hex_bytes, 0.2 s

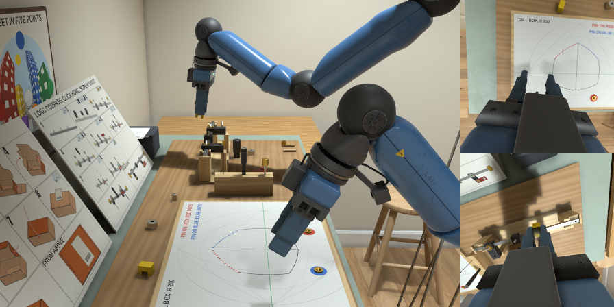R -88 319 1346, -13 99 6, 15 -4 99, 15. L 74 347 629, -47 88 8, 17 0 99, 40. Base. Camera 475, 0 32 95, 100 1 0

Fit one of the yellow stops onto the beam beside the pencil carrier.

7BCA6076B7FC7E2763FFF800800800800800800937800800800
